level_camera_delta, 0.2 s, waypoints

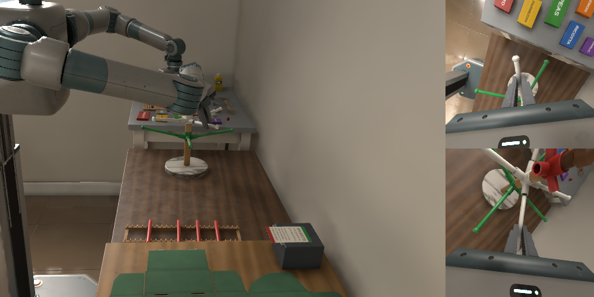R -18 547 1578, 27 86 43, 64 -49 60, 11. L -181 547 1796, -1 100 2, 80 0 61, 11. Base. Camera 803, 3 38 93, 100 -8 0

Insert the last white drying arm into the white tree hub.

R487504516500500500489 L512504485500500500489 B500500500
